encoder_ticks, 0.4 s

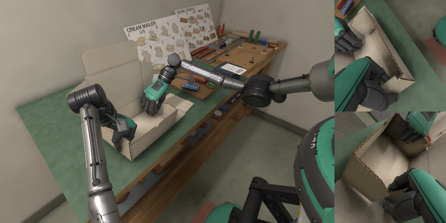R joints 50 18 -27 70 69 -82 -70, 583 -96 18, 13 9 -99, 4 99 10, 7, tips 16 38 123, 21 61 124, 4 59 125, -13 61 121, -28 62 109. L joints 54 23 -37 84 61 -98 -55, 531 118 45, 6 28 -96, 1 96 28, 2, tips 15 -32 125, 17 -51 122, 6 -46 63, -10 -46 58, -22 -42 51. Torso joints 248. Base. Camera 213 290 477, 47 -60 -65, -79 -61 -1
2622,2257,1745,2846,2836,1109,1254,7,16,38,123,21,61,124,4,59,125,-13,61,121,-28,62,109,2665,2305,1632,3001,2737,937,1420,2,15,-32,125,17,-51,122,6,-46,63,-10,-46,58,-22,-42,51,248,0,0,2048

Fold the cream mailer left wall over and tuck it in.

2616,2255,1733,2820,2818,1120,1238,6,15,37,123,21,59,124,4,59,125,-13,61,121,-28,63,109,2657,2310,1645,2998,2739,953,1421,0,17,-53,118,18,-45,119,6,-45,62,-10,-43,57,-22,-42,52,248,0,0,2048
